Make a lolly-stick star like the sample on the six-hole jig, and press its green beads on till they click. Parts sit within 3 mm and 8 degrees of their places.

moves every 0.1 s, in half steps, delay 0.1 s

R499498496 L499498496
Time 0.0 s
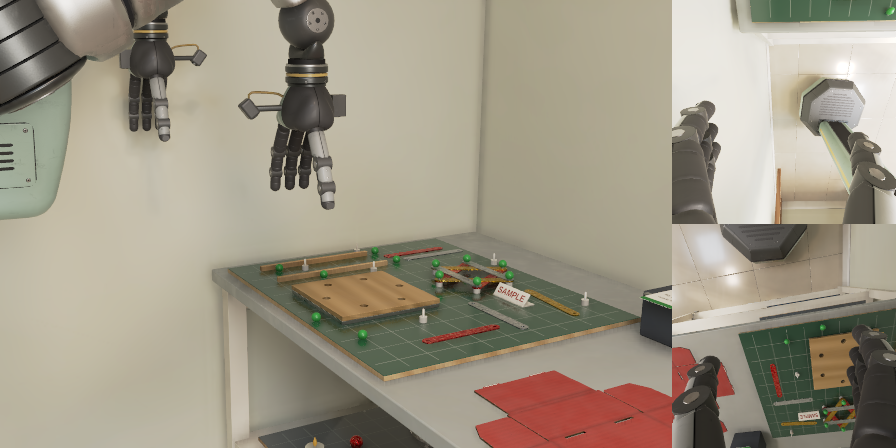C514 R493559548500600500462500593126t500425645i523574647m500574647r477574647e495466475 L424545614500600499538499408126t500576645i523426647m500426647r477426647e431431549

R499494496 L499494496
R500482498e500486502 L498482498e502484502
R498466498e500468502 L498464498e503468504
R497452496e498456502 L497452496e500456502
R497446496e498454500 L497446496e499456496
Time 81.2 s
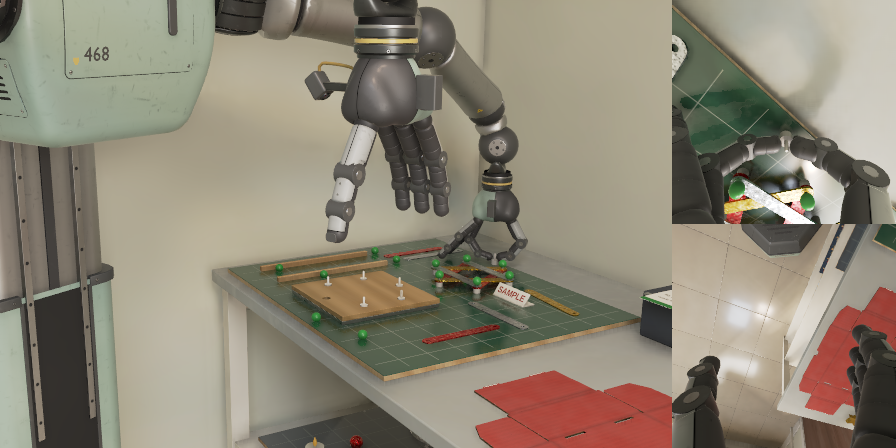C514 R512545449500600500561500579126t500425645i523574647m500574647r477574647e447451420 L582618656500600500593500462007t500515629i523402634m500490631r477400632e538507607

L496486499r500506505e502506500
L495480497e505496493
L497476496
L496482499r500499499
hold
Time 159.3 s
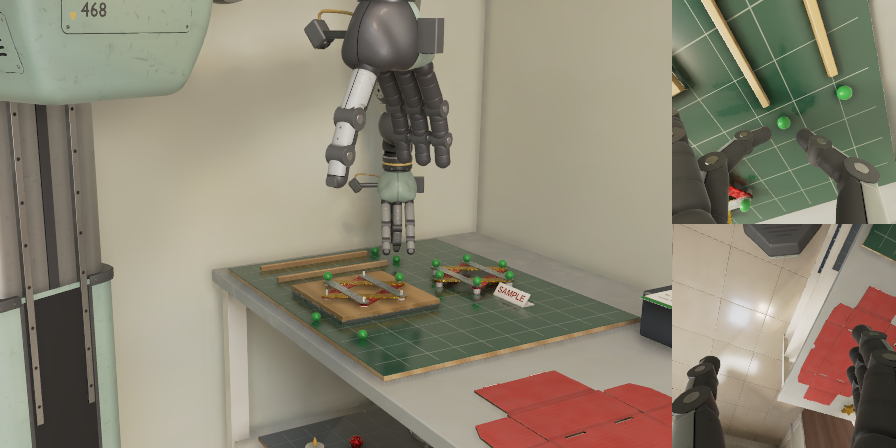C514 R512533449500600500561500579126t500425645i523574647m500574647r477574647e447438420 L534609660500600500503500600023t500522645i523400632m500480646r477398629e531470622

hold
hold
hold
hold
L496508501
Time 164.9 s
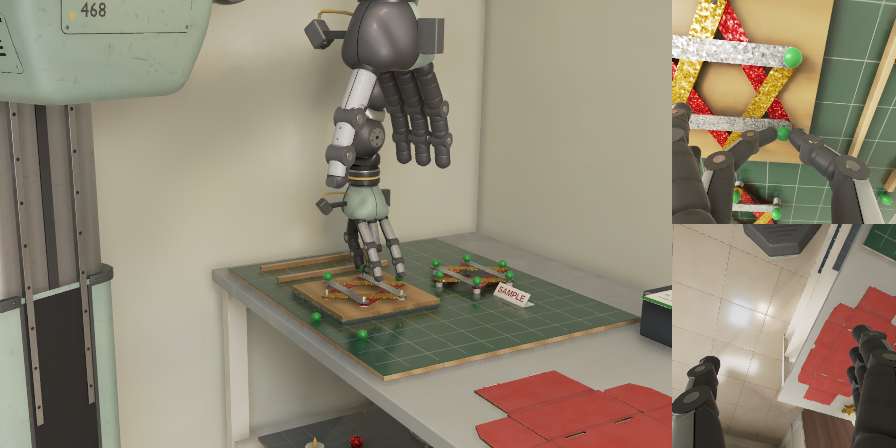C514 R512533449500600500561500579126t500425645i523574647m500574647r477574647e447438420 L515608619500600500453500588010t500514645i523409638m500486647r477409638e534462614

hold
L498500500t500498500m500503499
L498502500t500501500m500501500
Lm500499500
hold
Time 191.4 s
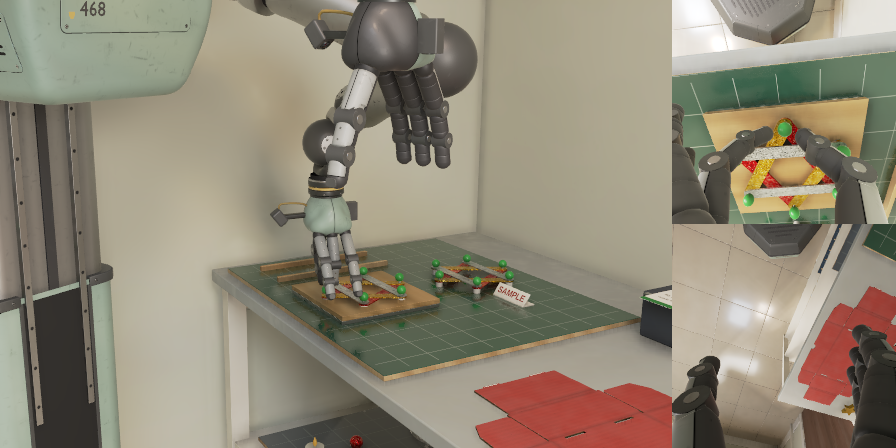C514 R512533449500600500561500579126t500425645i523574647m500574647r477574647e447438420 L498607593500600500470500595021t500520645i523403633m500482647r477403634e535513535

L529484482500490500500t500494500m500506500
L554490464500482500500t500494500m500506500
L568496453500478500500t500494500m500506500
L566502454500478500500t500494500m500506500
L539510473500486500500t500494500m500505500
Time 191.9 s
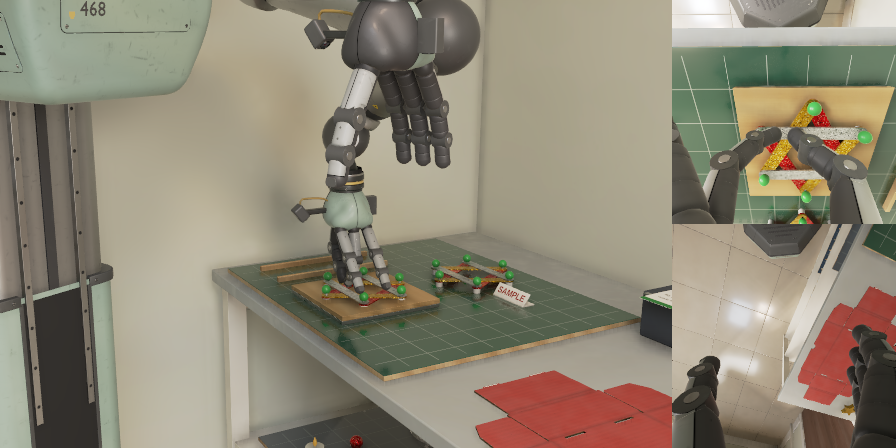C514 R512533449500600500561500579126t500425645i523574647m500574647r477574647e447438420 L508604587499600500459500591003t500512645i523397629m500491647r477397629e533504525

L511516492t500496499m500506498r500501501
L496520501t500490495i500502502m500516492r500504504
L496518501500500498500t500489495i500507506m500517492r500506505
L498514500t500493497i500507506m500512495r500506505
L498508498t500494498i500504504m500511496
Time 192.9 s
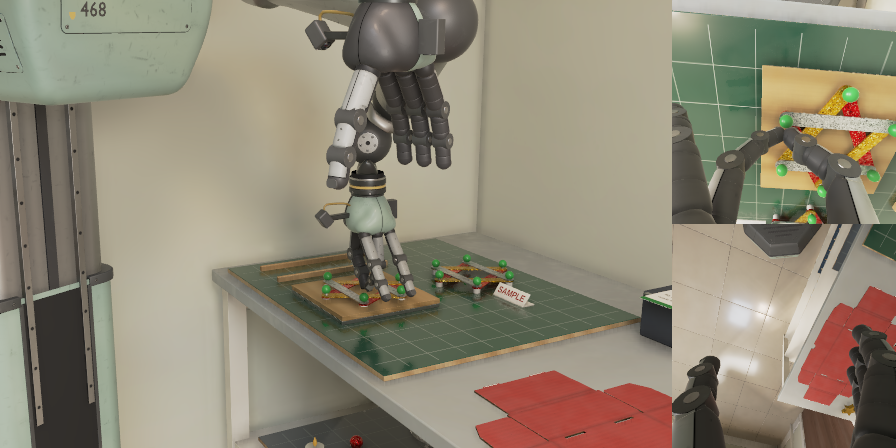C514 R512533449500600500561500579126t500425645i523574647m500574647r477574647e447438420 L516604585500600500453500588000t500507645i523405636m500495647r477405635e532500521

L569502537i500498498m500513494r500498498
L544508524t500492496m500514493
L512514508t500491496i500498499m500515493r500498498
L498518498t500490496i500498498m500516492r500498498
L495516497t500495498i500502502m500509496r500502501
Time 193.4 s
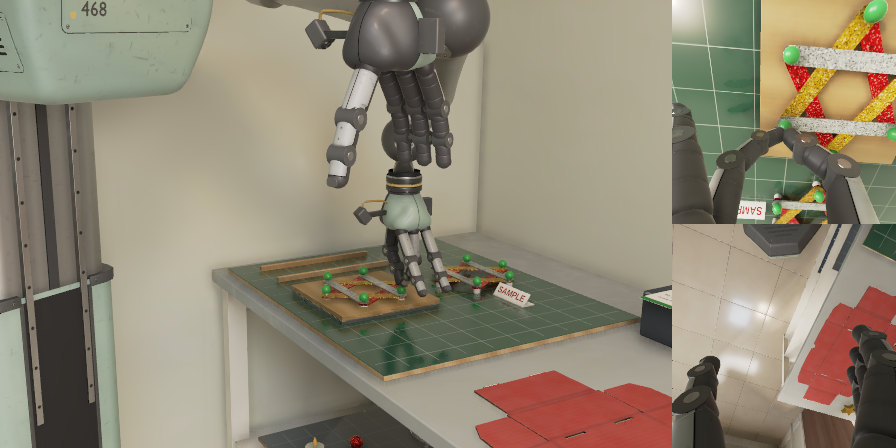C514 R513533449500600500561500579126t500425645i523574647m500574647r477574647e447438420 L530606592499600499453500588000t500507645i523406637m500495647r477407637e537500528

L496514499i500501501r500499499
L496510501i500502501m500511495r500495496
L498494500i500499499r500492494
L497480507i500497498r500492494
L497478535i500499499r500493495
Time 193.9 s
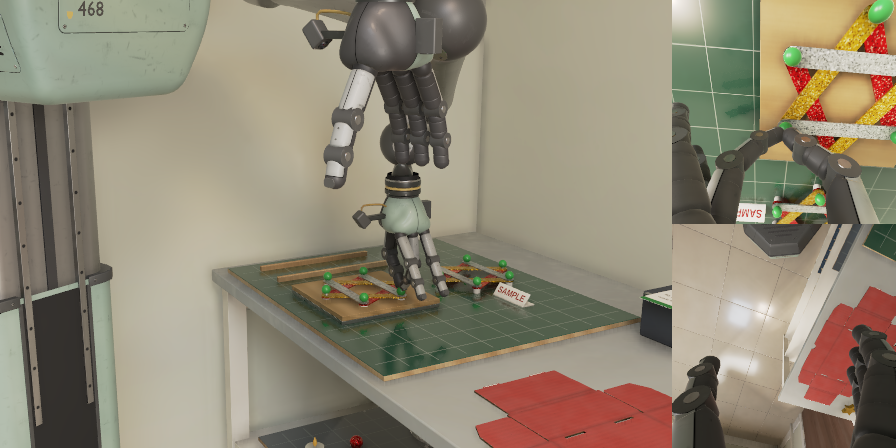C514 R512533449500600500561500579126t500425645i523574647m500574647r477574647e447438420 L530606592500600500453500588000t500507645i523407637m500495647r477409638e537499529

L499484566t500493497m500512494
L501496582i500501500m500513494
L501504582t500492496i500502501m500514493r500499499
L500510549t500491496m500515492
L499514515502500500500t500490496i500503502m500517492r500501501
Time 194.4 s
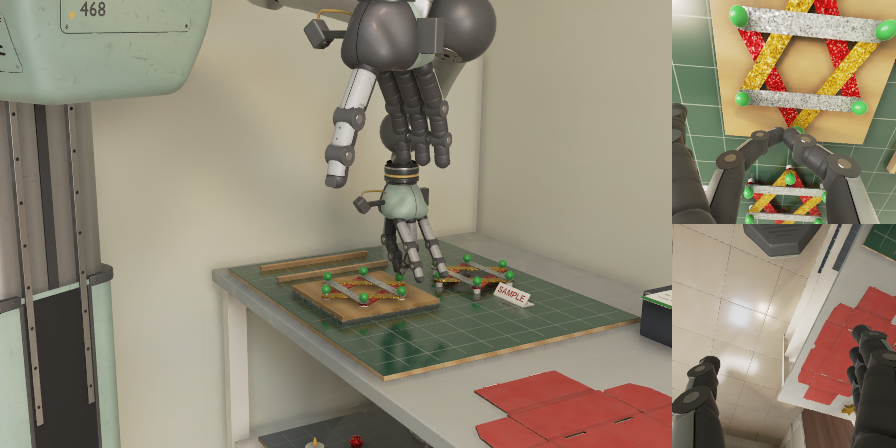C514 R512533449500600500561500579126t500425645i523574647m500574647r477574647e447438420 L530605610500600499453501588000t500507645i523407636m500495647r477404635e543503546

L497516496t500490495i500503502m500518491r500502502
L497516495t500494498i500506504m500511495r500505504
L497516496t500495498i500502501m500510495r500501501
L498510498i500498499r500498498
L498496500i500495497r500496497
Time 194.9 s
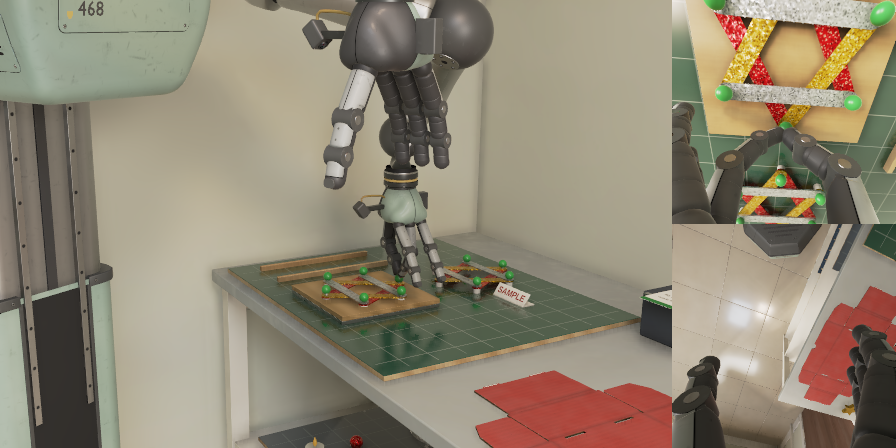C514 R512533448500600500561500579126t500425645i523574647m500574647r477574647e447438420 L530607610500600501453499588000t500507645i523412640m500494647r477407637e542504545

L500480500
L498480498i500497498r500496497
Lt500494498m500512495
L496494499t500493497i500500499m500513494r500499499
Lt500492496i500501501m500515493r500501500
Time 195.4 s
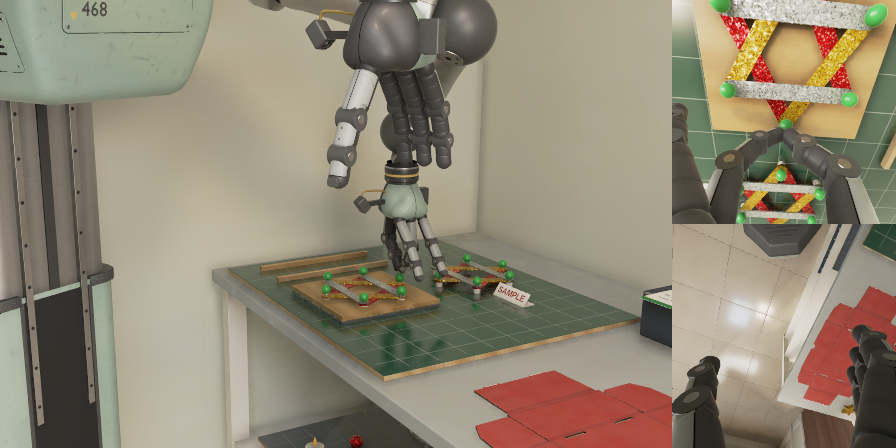C514 R512533449500600500561500579126t500425645i523574647m500574647r477574647e447438420 L531605610500600500453500588000t500507645i523406636m500494647r477403634e543502545

Lt500491496i500502501m500516492r500501501
Lt500490496i500502502m500517492r500503502
Lt500490495i500503502m500518491r500505504
L498500500t500495498i500507504m500509496r500507505
Lt500498499i500505503m500506497
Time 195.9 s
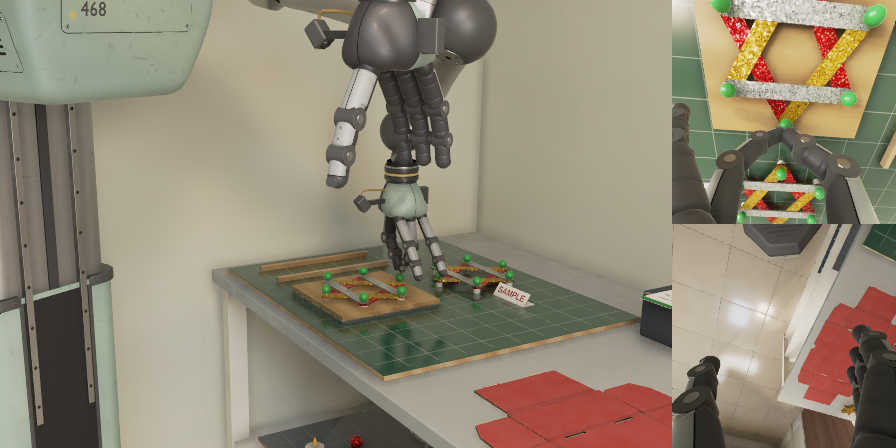C514 R512533449500600500561500579126t500425645i523574647m500574647r477574647e447438420 L531605610500600500453500588000t500506644i523409638m500494647r477406637e543502545

L498498498t500499499r500502501
Li500499499m500506497r500500499
Li500497498r500499499
L482496510m500505498r500500499
L453494528
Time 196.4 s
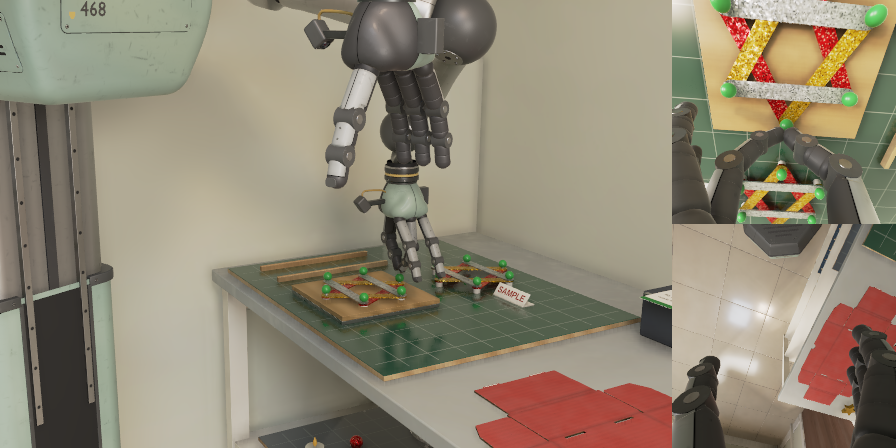C514 R512533449500600500561500579126t500425645i523574647m500574647r477574647e447438420 L531605610500600500453500588000t500508645i523412640m500494647r477410638e543502545

L431494543i500498499e513502563
L424500548t500498499r500499500e513504573
L442506534e505512552
L471512516e498514521
L492516502
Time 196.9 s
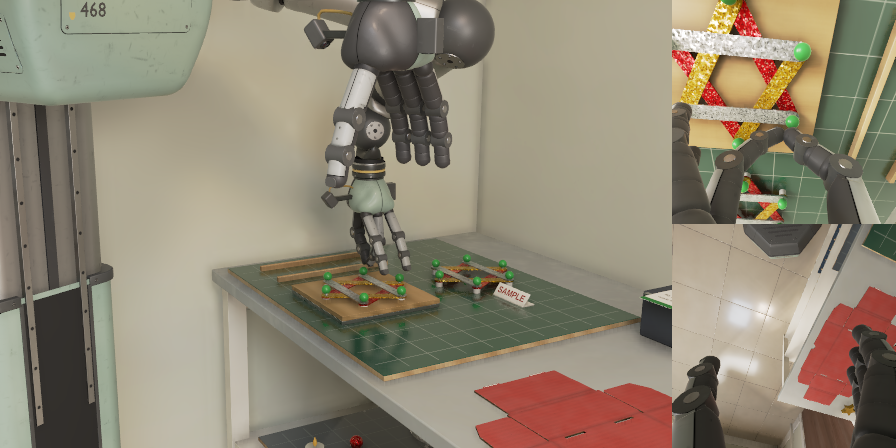C514 R512533449500600500561500579126t500425645i523574647m500574647r477574647e447438420 L516605619500600500453500588000t500508645i523409638m500494647r477409638e545505559

L497518496
L497514496t500496498i500499499m500508496r500499499
L498512498t500495498i500498499m500509496r500498498
L498502498i500497498r500497498
L498486498m500510496
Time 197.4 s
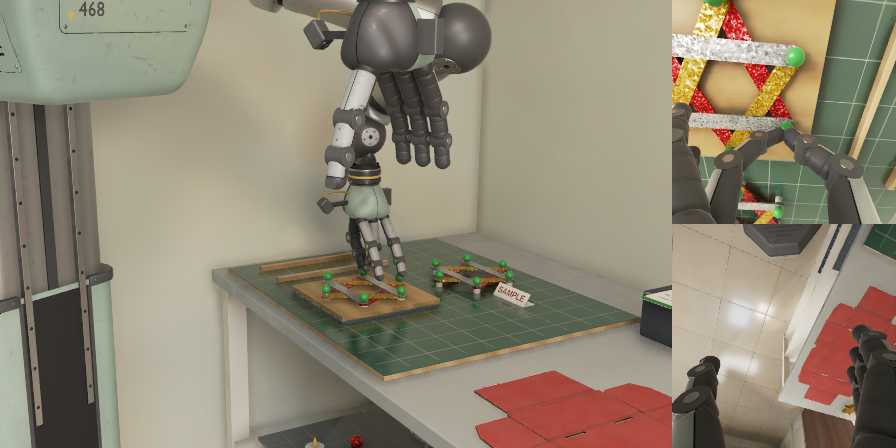C514 R512533449500600500561500579126t500425645i523574647m500574647r477574647e447438420 L515607620500600500453500588000t500508644i523409638m500494647r477409638e544507560

L482478491i500498499r500498499
L450480476t500494498m500510496
L427490464t500493498i500501500m500511495
L421498461t500492497i500498499m500513494r500501501
L439506470t500491497i500499499m500514494r500502501
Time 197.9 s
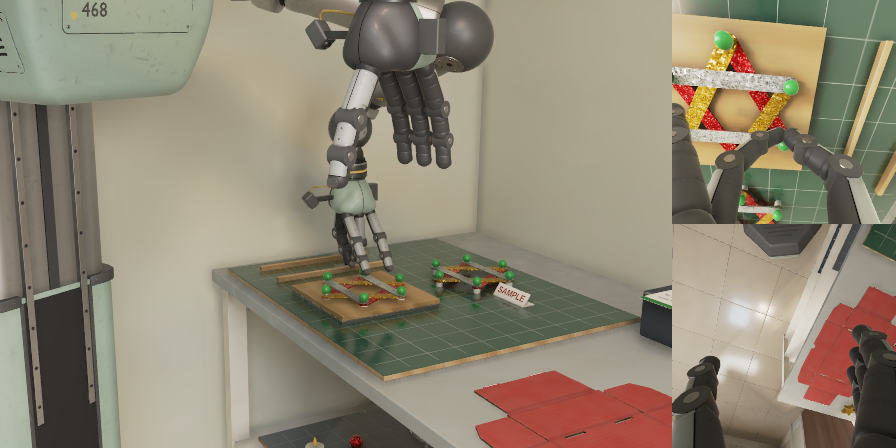C514 R512533449500600500561500579126t500425645i523574647m500574647r477574647e447438420 L507604615500600500453500588000t500508644i523405636m500495647r477406636e544506559

L470512486t500491496i500502501m500515493r500503502
L491518498t500490496m500517492
L498520500t500493497i500507504m500513494r500507504
L498516498t500495498i500507504m500510496r500507504
Li500503502r500502501
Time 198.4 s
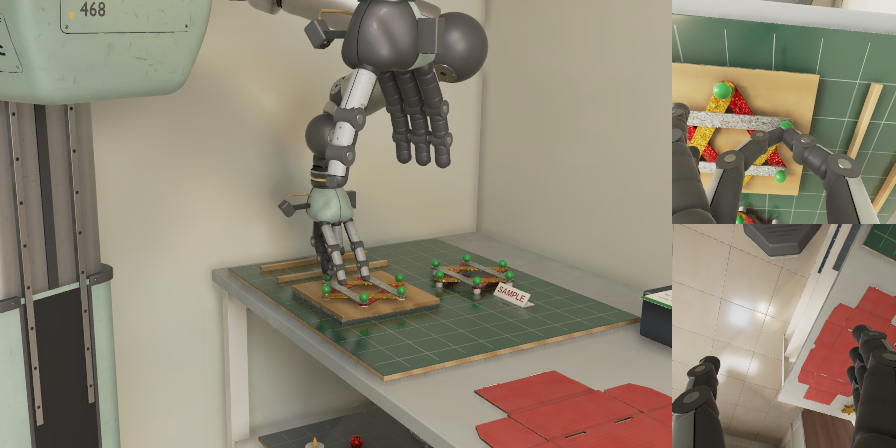C514 R512533449500600500561500579126t500425645i523574647m500574647r477574647e447438420 L499607611500600500453500588000t500507644i523409638m500494647r477409638e543510560

L500504498i500498499r500496498
L502488500i500495497r500494496
L500480482i500495497r500494497
L496482450t500494498m500511495
L494490424t500493497m500512494e490484410
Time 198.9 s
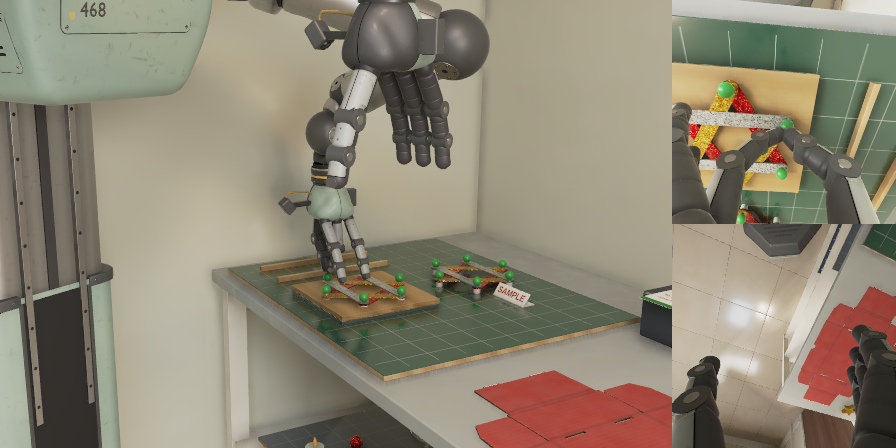C514 R512533449500600500561500579126t500425645i523574647m500574647r477574647e447438420 L499605610500600500453500588000t500507645i523409638m500494647r477408637e544508559

L492498414t500492497m500513494r500498498e475496387
L494506432t500491496i500501501m500515493e470502406
L495512468i500502501m500516492r500498498e479506449
L499518494t500490495i500503502m500517491
L499520504t500492496i500505503m500514493r500499500
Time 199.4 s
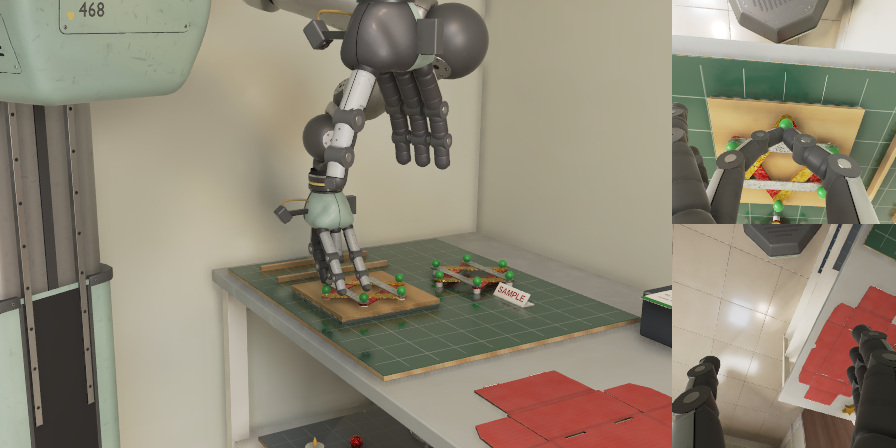C514 R512533448500600500561500579126t500425645i523574647m500574647r477574647e447438420 L498605593500600500453500588000t500507645i523407637m500495647r477408638e539507538

L498516502t500495498i500507504m500510495
L498514498i500502501r500497498
L498502498i500497498r500497497
L500484500t500494498i500494496
L498478500i500494497r500497498
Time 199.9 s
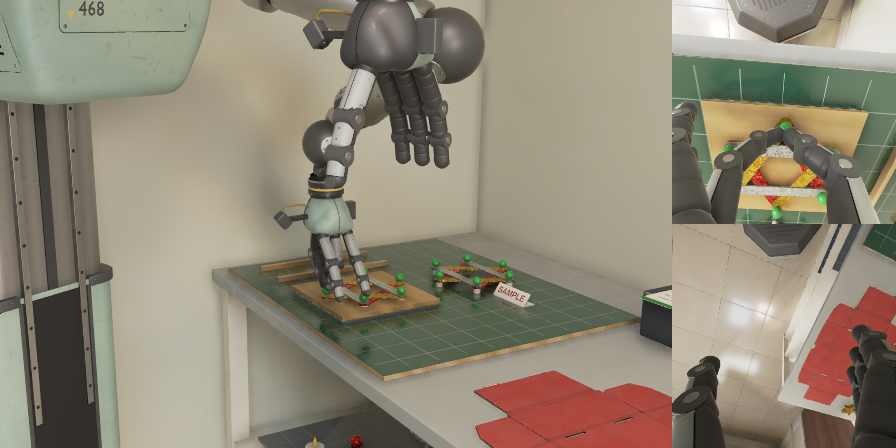C514 R512533449500600500561500579126t500425645i523574647m500574647r477574647e447438420 L498607593500600500453500588000t500508645i523412640m500494647r477406636e538508537

Lt500494498i500496498m500511496r500495496
L496494501t500493497i500499499m500512494
Lt500492497i500498498m500514494r500497497
Lt500491496m500515493r500498498
Lm500516492r500498499
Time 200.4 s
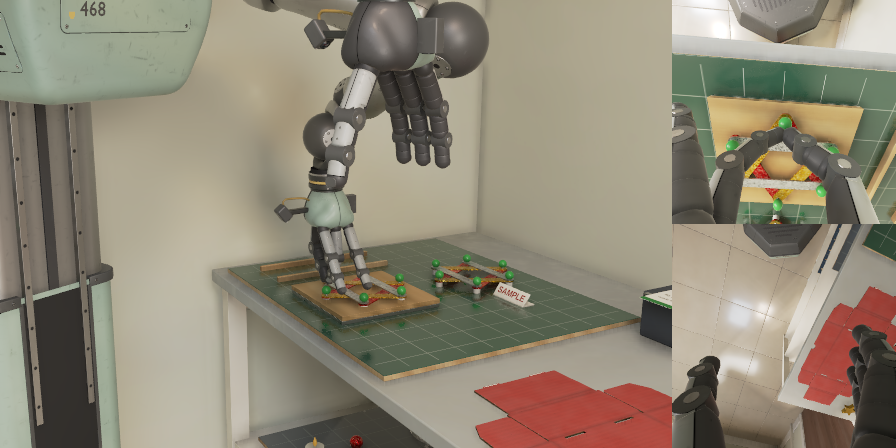C514 R512533449500600500561500579126t500425645i523574647m500574647r477574647e447438420 L498604593500600500453500588000t500507645i523408638m500494647r477406636e539506538

L498496500i500496497r500496497
L500486498t500500498m500506495
L507472494t500516500i500490492m500486499r500495496
L527454480t500525500i500492494m500474500r500495496
L548440464t500522501m500473501r500495496
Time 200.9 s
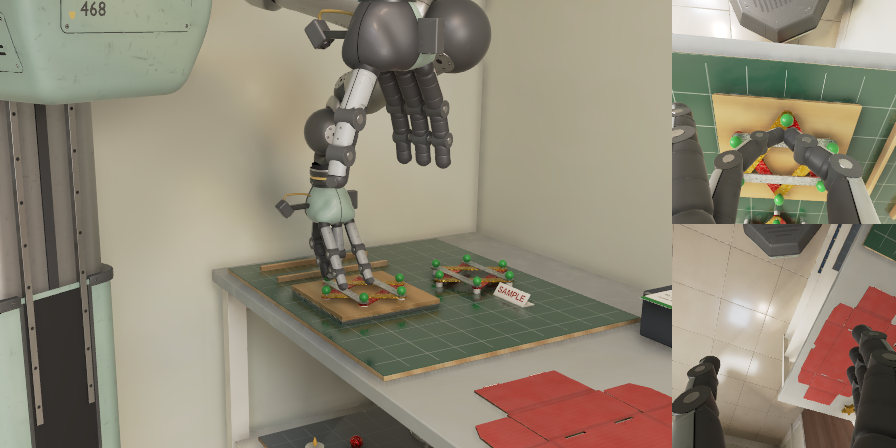C514 R512533449500600500561500579126t500425645i523574647m500574647r477574647e447438420 L499602593500600500453500588000t500509644i523407637m500493646r477403634e540504538

L565436450t500519500i500496496r500496496
L574436444i500496496
L576438443t500506500
L577446445m500499500
L573466448
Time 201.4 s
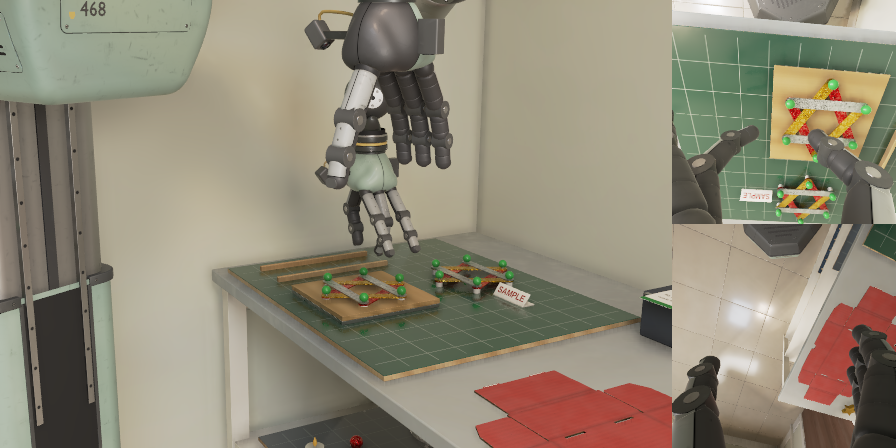C514 R512533449500600500561500579126t500425645i523574647m500574647r477574647e447438420 L517586580500600500453500588049t500534645i523398630m500467647r477398629e533480518

L569482449
L557492458
L537498472
L516500489
hold
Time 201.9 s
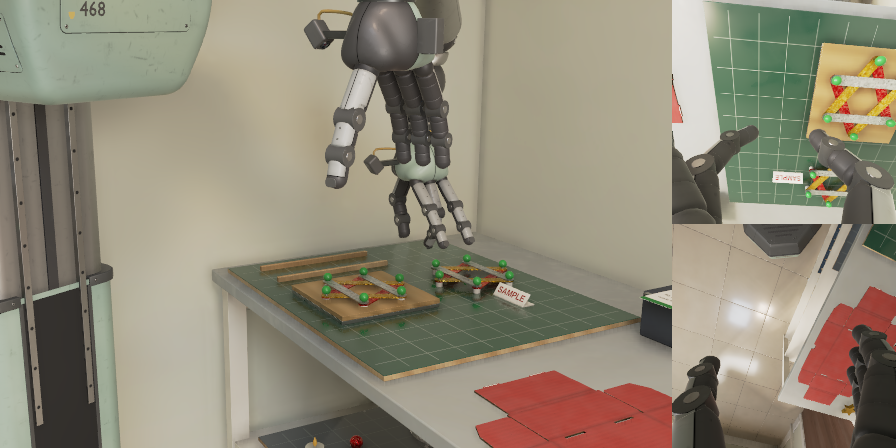C514 R512533449500600500561500579126t500425645i523574647m500574647r477574647e447438420 L534581568500600501453499588050t500535645i523397629m500467647r477398629e523471506

L498498500
hold
hold
hold
hold
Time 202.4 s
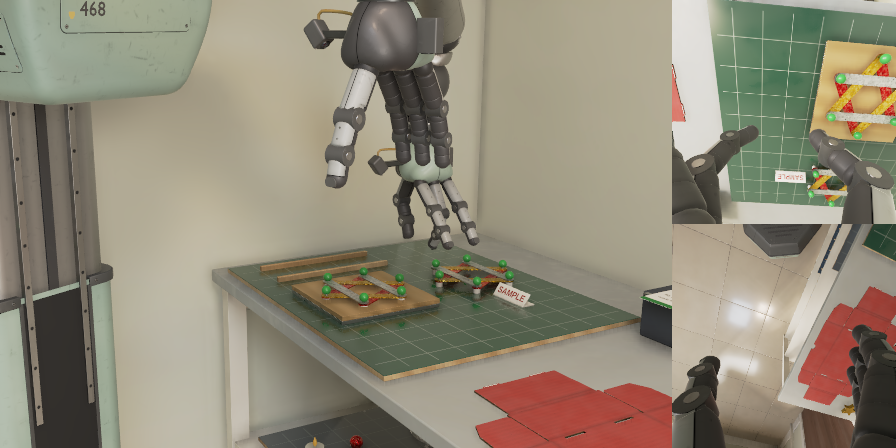C514 R512533449500600500561500579126t500425645i523574647m500574647r477574647e447438420 L534581568500600500453500588050t500535645i523397629m500467647r477398629e523471506

hold
hold
hold
hold
hold
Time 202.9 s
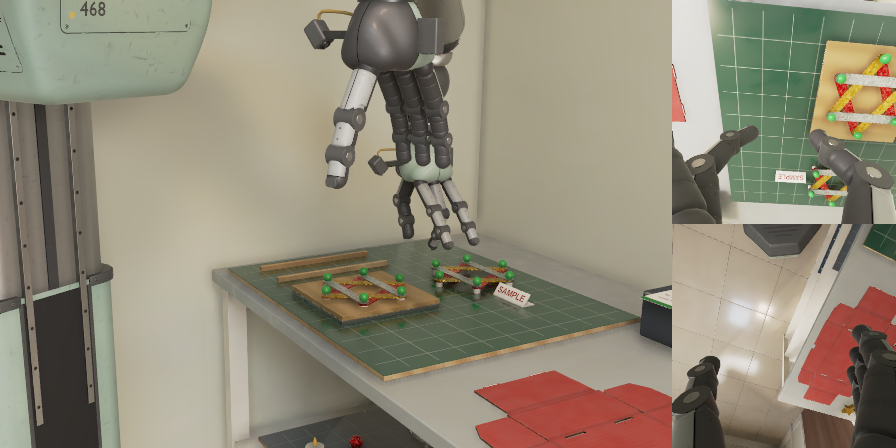C514 R512533449500600500561500579126t500425645i523574647m500574647r477574647e447438420 L534581568500600500453500588050t500535645i523397629m500467647r477398629e523471506

done
